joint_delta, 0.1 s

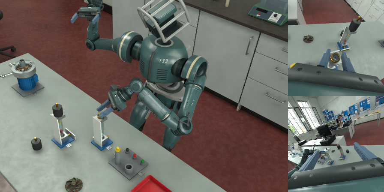R joints -12 69 97 129 -67 82 21, 253 -373 448, 92 37 -8, 36 -93 -11, 110. L joints 62 17 -44 109 -139 85 28, 539 -8 206, 65 -47 -60, -58 -81 1, 36. Torso joints 291. Base. Camera 1324 735 1151, -66 -43 -62, -58 82 5

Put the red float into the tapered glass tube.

L504499502499504503500500 B500500500
